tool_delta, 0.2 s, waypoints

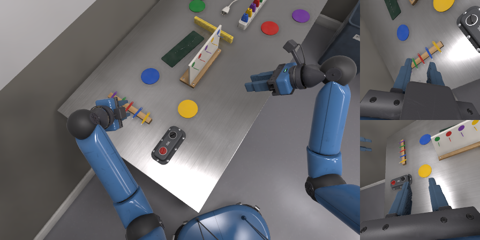R 201 629 369, -71 65 26, 55 29 79, 35. L -223 697 319, 18 81 55, 11 54 -83, 33. Base. Camera 934, -4 93 37, 100 4 0

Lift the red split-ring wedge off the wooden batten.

R522480510508507494494 L486484498502503481495 B500500500
